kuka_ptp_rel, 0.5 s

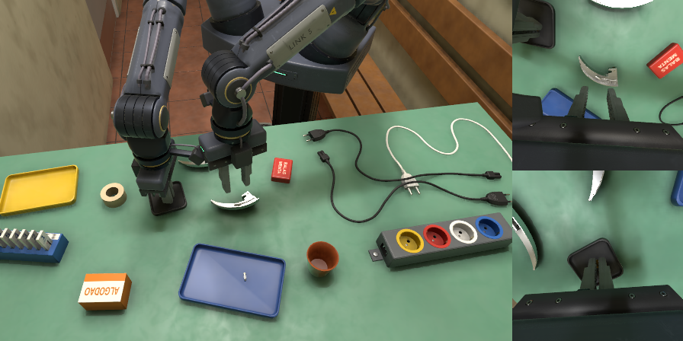R joints -23 82 -12 36 -6 69 -92, 638 22 819, -1 2 -100, 91 42 0, 4. L joints 3 52 19 78 -48 61 92, 581 158 890, 9 8 -99, -82 57 -2, 31. Torso joints 517. Camera 935 382 1436, -57 -29 -77, -48 88 2

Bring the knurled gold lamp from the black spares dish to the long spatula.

R: PTP_REL {A1 -0.64, A2 0.29, A3 -2.52, A4 0.72, A5 2.71, A6 -1.12, A7 14.70}
R: GRIP(18.7)
L: PTP_REL {A1 1.38, A2 -3.65, A3 4.45, A4 11.54, A5 11.98, A6 -3.40, A7 13.53}
SET_torso({t1 1.6})
